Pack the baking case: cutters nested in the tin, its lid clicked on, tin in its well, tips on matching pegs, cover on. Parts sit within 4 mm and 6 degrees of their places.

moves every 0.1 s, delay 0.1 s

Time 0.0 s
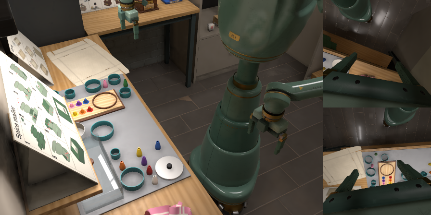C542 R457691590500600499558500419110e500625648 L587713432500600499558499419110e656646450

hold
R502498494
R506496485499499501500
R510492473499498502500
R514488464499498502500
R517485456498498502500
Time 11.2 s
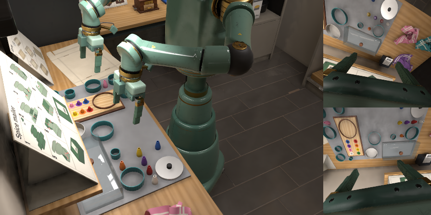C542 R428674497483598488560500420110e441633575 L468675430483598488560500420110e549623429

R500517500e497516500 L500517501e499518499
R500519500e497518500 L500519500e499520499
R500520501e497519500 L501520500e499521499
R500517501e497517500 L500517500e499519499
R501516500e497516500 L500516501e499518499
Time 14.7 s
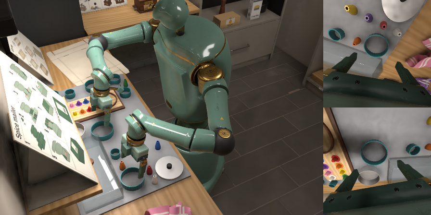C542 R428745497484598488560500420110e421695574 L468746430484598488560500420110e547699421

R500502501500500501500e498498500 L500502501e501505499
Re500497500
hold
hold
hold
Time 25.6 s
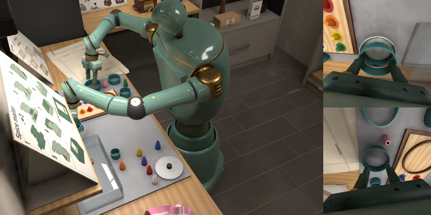C542 R401758582486598485573500431045e433704659 L393755492480598494529500404069e472707471

L501503500
L501506500
L501509500
R501500500 L500511500
R501506501 L500513500
R502513503 L501514501
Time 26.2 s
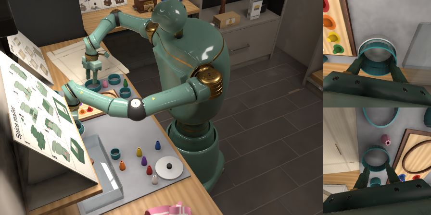C542 R401758582486598485573500431045e433704659 L393759492480598494529500404069e473709472

R501517502 L501513501
R501518501 L501511500
R501515500 L500509500
R501510500 L500506500
R501504500500500500500 L501503501
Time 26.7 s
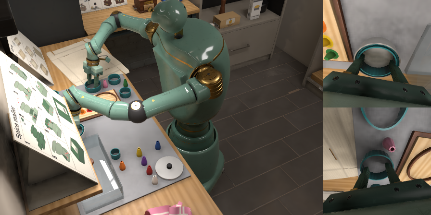C542 R402766583486598485573500431045e434706659 L394766492480598494529500404069e473712473

R501501500
hold
R500499500500500500517 L500500500500500500490
R500499500 L500500500500500500490
L500499500500500500490
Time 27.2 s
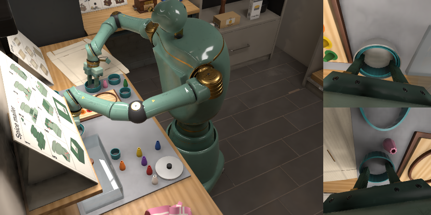C542 R402768583486598485573500431046e434707659 L394767492480598494529500404065e473713473

L501499500
L501498500
R501497500 L501495500
R501494500 L500489500
R500487500 L500479500
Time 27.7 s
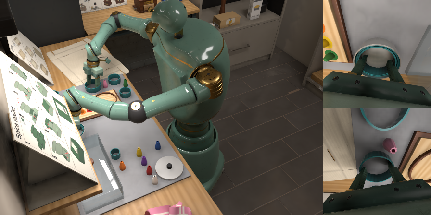C542 R402767583486598485573500431060e434707659 L394766492480598494529500404055e473713473

R500481500 L503471500500501500500
R501478500 L515473502500508498500
R500477498 L527478504501514496460
R499482486 L536482505501517496500
R497488471 L542483506500518495500
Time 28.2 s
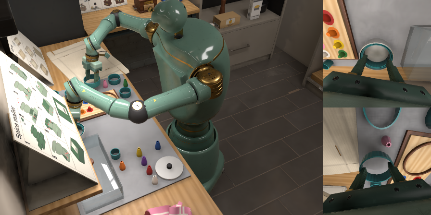C542 R401757582486598485573500431060e432704657 L401753494482598497515500401036e477708462

R496492457 L544485506500518494500
R496494449 L545486506500518494500
R495495445 L546486505500518495500
R495496445 L547487505500518495500
R496497445 L547489506499518494500
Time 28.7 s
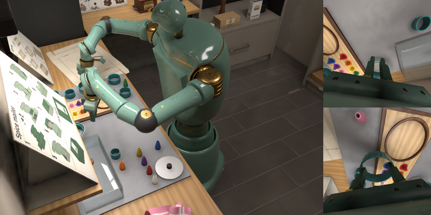C542 R399753556486598486573500431060e418706633 L425745497489599501481499402015e485703449

R496498446 L546491506499517494500
R495498446 L541493505499517494500e510494489
R495499445 L535496504498517495500
R495500445 L525500503499515496500
R495500445 L516501502499511496500
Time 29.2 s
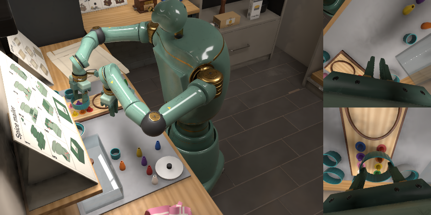C542 R397752529487598486573500431060e413706609 L445741500497600501454499411015e490700443

R495501445 L508501501
R495502447
R495502453
R496502461
R497502473
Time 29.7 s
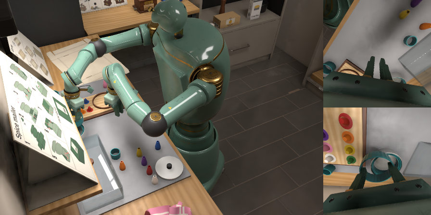C542 R395753501487598486573500431060e418706579 L449741500500600500446500416015e490700443

R498502483
R498501492
hold
R500499501
hold
